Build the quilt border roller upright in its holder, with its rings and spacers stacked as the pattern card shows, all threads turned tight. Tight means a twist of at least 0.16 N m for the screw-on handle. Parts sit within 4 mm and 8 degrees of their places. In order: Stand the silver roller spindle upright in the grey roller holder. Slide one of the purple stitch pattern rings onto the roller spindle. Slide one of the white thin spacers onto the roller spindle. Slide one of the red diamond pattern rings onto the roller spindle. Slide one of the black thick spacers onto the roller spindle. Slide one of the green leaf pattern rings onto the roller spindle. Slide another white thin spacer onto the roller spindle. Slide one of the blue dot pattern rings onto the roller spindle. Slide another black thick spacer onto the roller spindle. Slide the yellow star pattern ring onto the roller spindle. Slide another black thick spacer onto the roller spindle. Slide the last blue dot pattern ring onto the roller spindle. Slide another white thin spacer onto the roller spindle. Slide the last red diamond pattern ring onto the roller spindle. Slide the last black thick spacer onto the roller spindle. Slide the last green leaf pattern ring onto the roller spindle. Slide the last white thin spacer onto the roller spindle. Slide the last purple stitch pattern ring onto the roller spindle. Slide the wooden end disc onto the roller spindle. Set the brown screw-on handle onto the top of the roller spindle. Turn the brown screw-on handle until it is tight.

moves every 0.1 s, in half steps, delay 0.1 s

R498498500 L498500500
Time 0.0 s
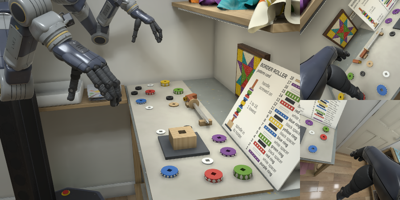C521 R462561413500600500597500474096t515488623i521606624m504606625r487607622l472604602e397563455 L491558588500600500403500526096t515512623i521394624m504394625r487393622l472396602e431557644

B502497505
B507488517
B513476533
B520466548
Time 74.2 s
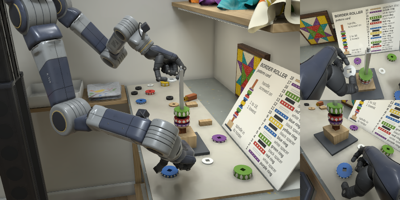C521 R506625436471588538580500560039t515510615i515584616m506544574r490541566l479539559e438584441 L515574491517588457407500463019t517477607i517431608m507456563r490457556l478458551e459566569

L515426479500498500500t500499499m500500501r500500501l501500501e540452466
L509448486500498498500i500504498m500500502r500501502l501501502
L504472492t499499499m500500503r500501503
Ll500501502
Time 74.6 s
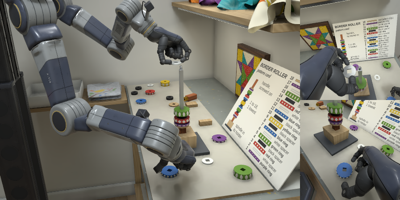C521 R506625436471588538580500560039t515510615i515584616m506544574r490541566l479539559e438584441 L517562487518588457408500462019t518477607i517431608m507456565r490458558l479459553e465559563

Lm500500502
hold
R498500504t500501500i500499500 L498498502
R497510512t500500499i500500499 L502496494498500500500
R497522522 L507492484496500498500
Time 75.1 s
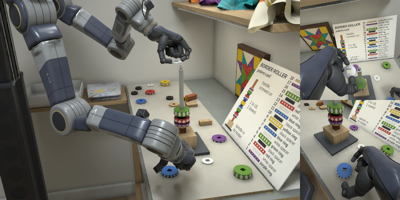C521 R506625437472588538580500560039t515510615i515584616m506544574r490541566l479539559e438585442 L518562487518588457408500462019t517477607i517431608m507456567r490458560l478460554e465559562

R499530526 L511494477
R499532524498498498500 L511500475498502498500
R499530516 L507504482498502498500
R496526508500500500500 L502506490498502498500
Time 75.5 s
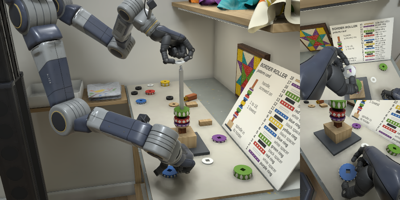C521 R506632441471588537579500561039t515510615i515584615m506544574r490541566l479539559e437586444 L520562481519587455407500463019t517477607i517431608m507456567r490458560l478460554e466557559

R496514504 L498512498
L498518500
Rt499500501 L500520502
L498520502
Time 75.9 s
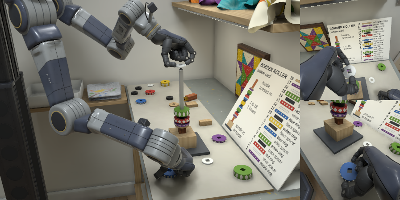C521 R506634442472588537579500561039t516510614i515584615m506544574r490541566l479539559e437585444 L520564480519587454407501463019t517477607i517431608m507456567r490458560l478460554e465558559

Rt498500501i499499501 L498530502
L498546500e488518511
L498566502e481524515
L500580502e475532515
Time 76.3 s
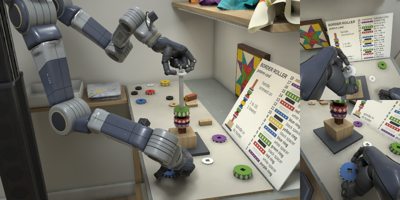C521 R506634442471588537579500561039t516509615i515583616m506544574r490541566l479539559e437585444 L520573480519587454407501463019t517477607i517431608m507456567r490458560l478460554e461563562

L498586502e470534511
Rt497501501 L498586502e472532509
L498574502e476524507
L498558502e482518505
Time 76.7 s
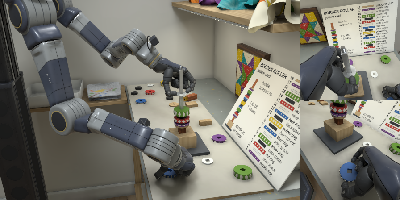C521 R506633442472588537579500561039t516509615i515583616m506544574r490541566l479539559e437586444 L521592480519587454407501463019t517477607i517431608m507456567r490458560l478460554e455570564

L498538502e488510503
Rt497501500 L498524502
hold
Ri499500500
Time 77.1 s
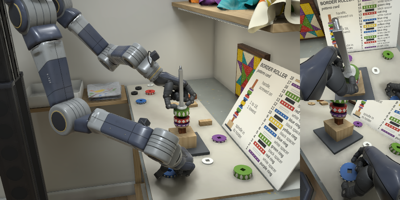C521 R506633442471588537579500561039t516510615i515583616m506544574r490541566l479539559e437585444 L520600480519587454407501463019t517477607i517431608m507456567r490458560l478460554e453571564

hold
hold
Rt497501500
hold
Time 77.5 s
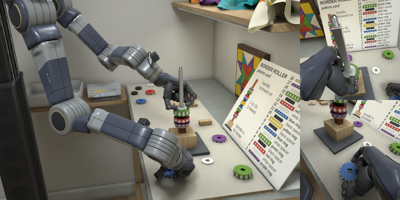C521 R506633442471588537579500561039t515510615i515584616m506544574r490541566l479539559e437585444 L520600480519587454407501463019t517477607i517431608m507456567r490458560l478460554e453571564

Rt496501500 L500498500
hold
Ri500500501
hold
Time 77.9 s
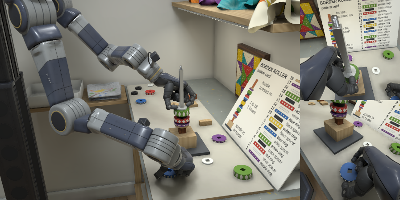C521 R506633442472588537580500561039t515510615i515584616m506544574r490541566l479539559e437585444 L521599480519587454407501463019t517477607i517431608m507456567r490458560l478460554e454571564

hold
Rt500505493i501495493 Li500502499
Lt500499500i500501500
Rt501505494i501495493 Lt500502500i500498500
Rt500500502i500499502 Lt500504500i500497500
Rt500502503i500496503m500500498r500500498l500500499 Lt499505500i499495500
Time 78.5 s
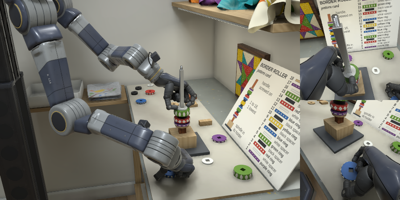C521 R506635442471588537579500561033t516514608i516581609m506544574r490541566l479539559e437586444 L521600480519587454407501463020t517478607i517430608m507456567r490458560l478460554e454571564

Rt499505503i500493502m500500497r500500497l500500497 Lt499505500i499493500m500500502r500500502l500500502
Rt500506501m500500497 L498498502t499502500m500501505r500502503
Rt500506499i501494498m500500497r500500497l501500498 Lm500501505r500501504l500500503
Rm500500497r500500497l501501498 Lm500500504r500501503
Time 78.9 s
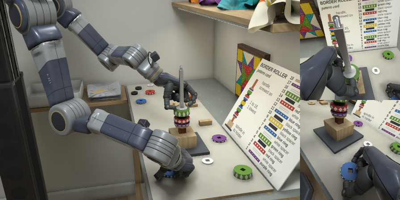C521 R506634442471588537579500561033t515514611i515580612m506544571r490540563l479540556e437586444 L521599480519587454407501463029t516483607i516423608m507456571r490459562l478460556e454571564

Rm500500497l501501498 Lr500500502
R498500502m500500497r500500497l500500498 Lm500500502r500500502l501500501
Rm500500497l500500498
L494494510l500500501
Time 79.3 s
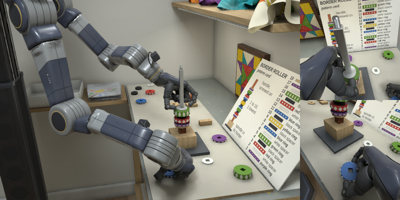C521 R506634442471588537579500561033t515514611i515580611m506544567r490540559l479540553e437586444 L521599480519587454407501463029t516483607i516423608m507457574r490460565l479460558e454571564

Rm500500497r500501498l500501498 L487490527l500501501
R500486504500502500500 L482492549
R500464508500504498500e490502498 L477494571
R503436516500512496500m500501498r499501499l500501499 L480500589500502500500l501500501
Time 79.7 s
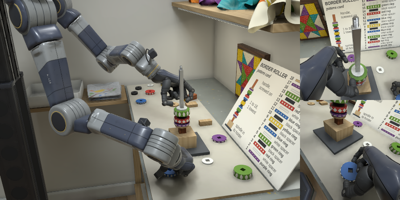C521 R506631443472588538580500560033t515514611i516580611m506544564r490541557l479541552e436586444 L518598490519587454407501463028t516483607i516423608m507457574r490460566l478461559e448576572

R507416528500522496500 L487512601500504500500e439532563
R510406538502528494500 L491522605500504500500e431530559
R512402541504530492500r500501499 L495526606500504502500
R514402541504530492500 L495526606502504502500
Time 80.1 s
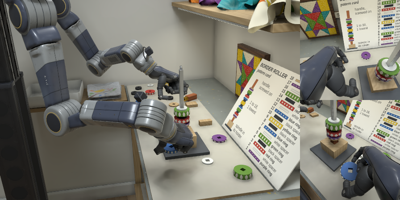C521 R509612450484589542590495543033t515514611i516580611m506545562r490542556l478542551e430588450 L516602512517587454406500466028t516483607i516423608m507457574r490460566l479461560e432583584

R514402541504530494500 L495526606502504500500
R514402541504532496500 L495526606500504500500e420518512
R514402541504532500500 L495526606500504500500e432512507
R514402543502530506500 L495526606502504500500
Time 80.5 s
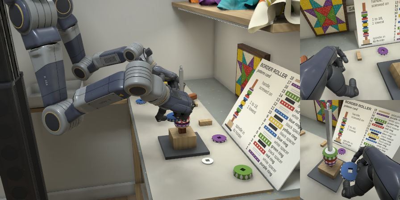C521 R513590459498589546598492520033t515514611i516580611m506545562r490543556l478542551e429589452 L515608535516587453405500469028t516483607i516423608m507457574r490460566l479461560e415587586

R516402543502530508500 L495526606502504502500
R516404541502530508500 L495526608502506502500
R516408541500530508500 L493526606e473496515
R514418539500526508500 L493526606502504500500
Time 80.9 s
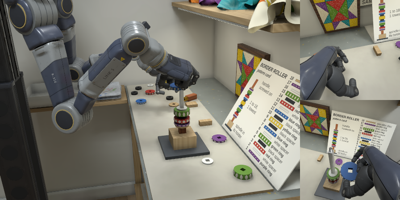C521 R517570468503588547600498498033t515514611i516580611m506545562r490543556l478542551e441585449 L514613558513588454404500472028t516483607i516423608m507457574r490460566l479461560e406588587

R509436532500520504500 L495526606502504500500
R503460520500512502500 L495526606500506500500
R500482508 L495524606
R498496500502500500500 L495524604502504500500
